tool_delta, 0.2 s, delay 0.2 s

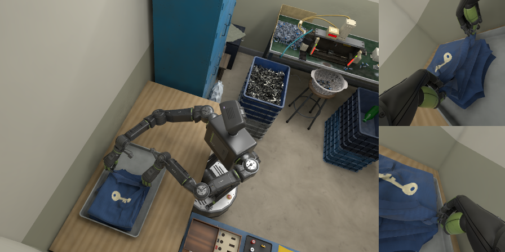R -349 1583 646, -4 99 -16, -72 -14 -68, 0, tips 15 47 122, 23 58 126, 4 54 125, -12 51 121, -28 53 109. L -119 1579 571, -3 99 -16, 79 13 60, 0, tips 16 -47 122, 21 -60 126, 4 -55 125, -13 -52 122, -28 -53 109. Base. Camera 2490, 8 84 53, 100 -9 0

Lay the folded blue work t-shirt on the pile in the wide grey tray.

R498500502500500500500t503523487i496481492m500493496r500500500l500500500 L501500503500499500501t503476487i499520492m501507496l500500500 B500500500
